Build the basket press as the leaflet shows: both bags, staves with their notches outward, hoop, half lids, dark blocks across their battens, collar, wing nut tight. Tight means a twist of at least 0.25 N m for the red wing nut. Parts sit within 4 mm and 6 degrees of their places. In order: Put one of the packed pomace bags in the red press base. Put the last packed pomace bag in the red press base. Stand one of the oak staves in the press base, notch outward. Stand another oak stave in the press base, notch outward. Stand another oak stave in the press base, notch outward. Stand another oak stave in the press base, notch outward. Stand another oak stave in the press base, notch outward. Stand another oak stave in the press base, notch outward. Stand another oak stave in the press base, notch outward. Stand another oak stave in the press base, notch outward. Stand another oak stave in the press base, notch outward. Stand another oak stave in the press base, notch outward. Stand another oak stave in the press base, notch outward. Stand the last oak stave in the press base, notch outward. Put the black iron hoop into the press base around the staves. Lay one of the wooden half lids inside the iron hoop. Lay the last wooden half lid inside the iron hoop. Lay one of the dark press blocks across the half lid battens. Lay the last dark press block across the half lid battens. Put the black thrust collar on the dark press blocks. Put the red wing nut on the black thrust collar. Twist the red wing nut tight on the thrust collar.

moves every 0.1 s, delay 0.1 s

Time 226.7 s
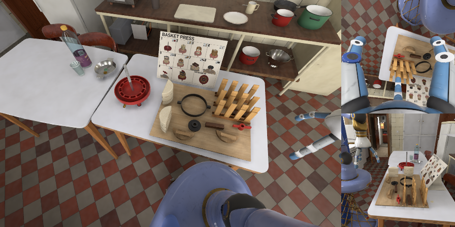C558 R606600290500600500413500550142t500418647i571541647m429541647e549526233 E530559

hold
R500497500
R500490500e500491500
R500482500e500482500
R500478500e500478500
R500479500e500479500
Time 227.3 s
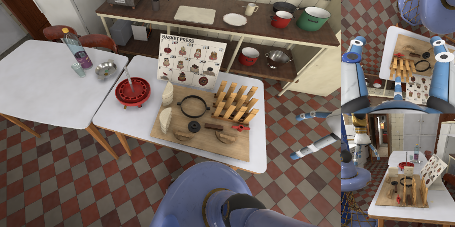C558 R606600290500600500413500550142t500418647i571541647m429541647e549528233 E530559

R500482500e500480501
R500490500e500487501
hold
R500500500
hold
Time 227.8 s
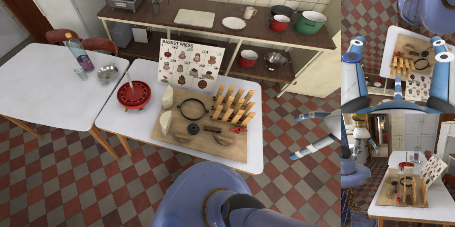C558 R606601290500600500413500550142t500418647i571541647m429541647e549526233 E530559

hold
hold
B500504502
B501511505
B502518508
B502525511
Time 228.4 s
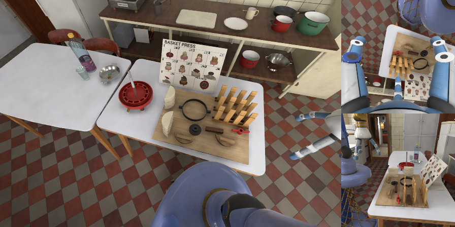C558 R606600290499600500413499550142t500418647i571541647m429541647e550526233 E530559

B502531513
B502537516
B502541519
B503545520
B503549521
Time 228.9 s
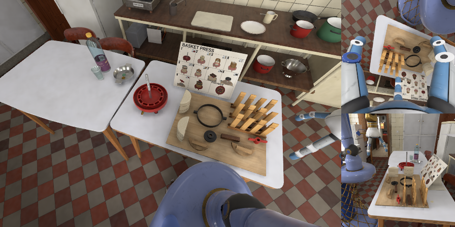C558 R606600290499600500413499550142t500418647i571541647m429541647e551526232 E530559

B503552523
B503552523
B503552523
B503552523
B503549522
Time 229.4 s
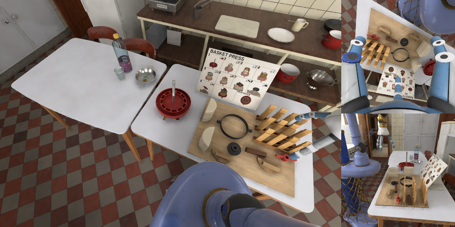C558 R606600290499600500413500550142t500418647i571541647m429541647e552526232 E530559

B503546520
B503542518
B502538517
B502532514
B502527511
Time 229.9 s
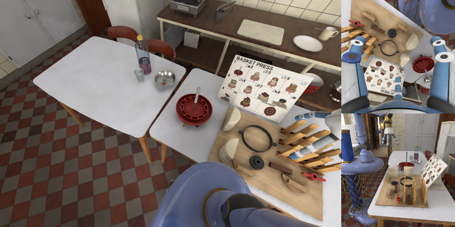C558 R606600290500600500413500550142t500418647i571541647m429541647e551526232 E530559

B501520509
B501512506
hold
hold
hold
